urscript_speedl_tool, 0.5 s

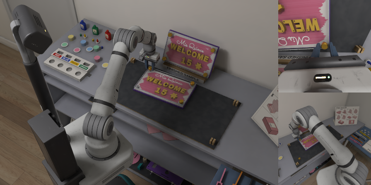R 0 1433 1488, 0 100 0, -89 0 45, 30. Base. Camera 1487, -3 74 67, 100 5 0

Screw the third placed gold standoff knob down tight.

speedl(in_tool([-0.001, 0.000, 0.000, -0.01, 0.00, -2.23]), a=5)
rq_move(185)
set_base([0.000, 0.000, 0.000])
